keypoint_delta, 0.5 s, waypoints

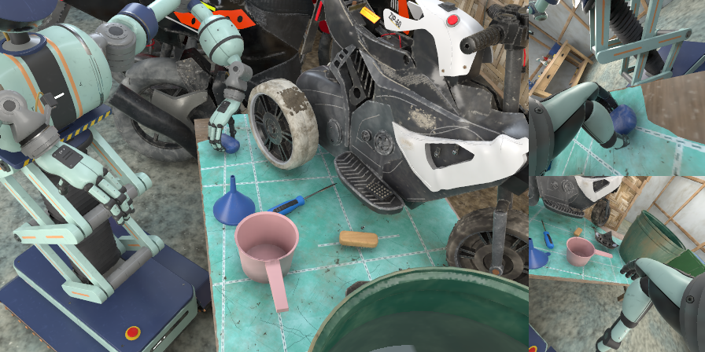R -307 628 604, 0 100 0, 94 0 -35, 96, tips 15 -25 116, 21 118 117, 4 118 118, -12 119 114. L -115 913 1144, 15 98 -14, 67 0 74, 50, tips 16 -14 125, 21 -78 126, 4 -79 125, -13 -78 121. Camera 931, 1 68 73, 100 -1 0

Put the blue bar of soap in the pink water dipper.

R500500500t500500500m500500500r500500500 L501450498490501488510501510t500483498i499509499m500505499r500502500
